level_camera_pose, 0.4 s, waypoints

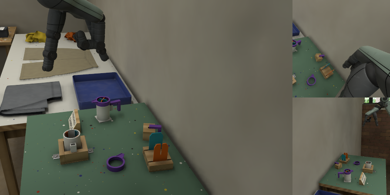R -139 197 560, 0 100 0, 79 0 62, 81, tips 20 -13 147, 20 121 150, 8 53 90, -14 49 80. Base. Camera 597, 2 45 89, 100 -5 0
R465549390500600500579500562081t500500500i500500500m500500500r500500500 B500500500

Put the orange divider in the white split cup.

R466549390500600500579500562081i500504498r500499501 B556500500
